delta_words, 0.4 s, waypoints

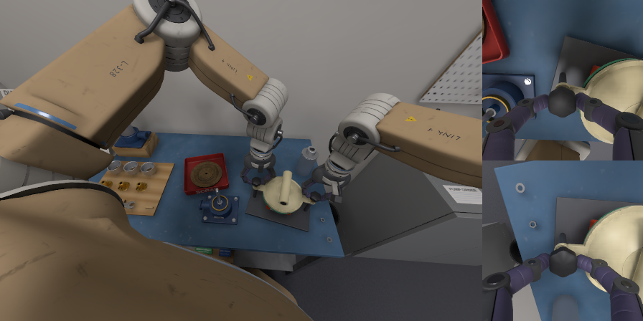R 240 481 251, -1 100 -1, -96 -1 27, 26, tips 0 -21 145, 0 21 146. L 53 482 309, -1 100 1, 100 1 1, 25, tips 0 21 145, 0 -21 146. Base. Head 32 50. Camera 605, 0 77 64, 100 0 0

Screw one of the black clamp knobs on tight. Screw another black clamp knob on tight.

R right 1 up 1 away 1 cw 48 close 15t500532483i500455472 L right 1 up 1 cw 48 close 15t500463479i500550465 B500500500
